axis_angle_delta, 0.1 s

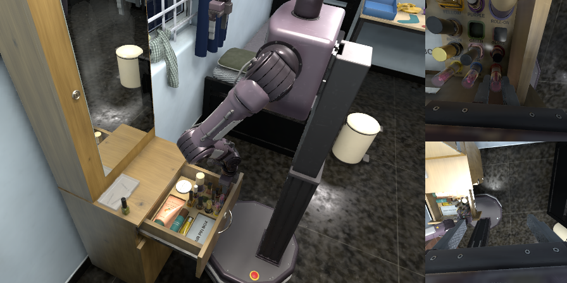R 392 -210 1241, 0 0 -100, 0 -100 0, 110. L 177 53 650, 0 -1 -100, 1 -100 1, 20. Base. Camera -35 886 1730, 25 -69 -68, -91 -41 8

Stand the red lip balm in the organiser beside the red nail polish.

right position: 0.0 0.0 0.0; rotation: -0.76 -0.65 0.01 0.1
left position: 0.0 0.0 -0.2; rotation: -0.89 0.07 -0.45 0.1; gripper: 1.5
base: 0.0 0.0 0.0
